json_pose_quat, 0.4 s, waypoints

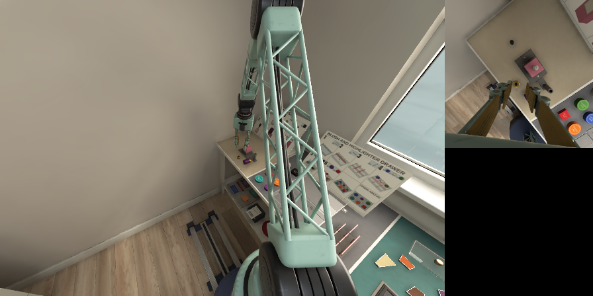R 725 -373 114, 0 0 -100, -70 -71 0, 42. Camera 53 168 824, 66 -38 -65, -50 -87 0
{"arm": {"position": [0.725, -0.373, 0.114], "rotation": [0.001, 0.926, -0.378, 0.000], "gripper": 0.042}}

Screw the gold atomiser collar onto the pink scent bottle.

{"arm": {"position": [0.721, -0.358, 0.072], "rotation": [0.001, 0.935, -0.354, 0.000]}}
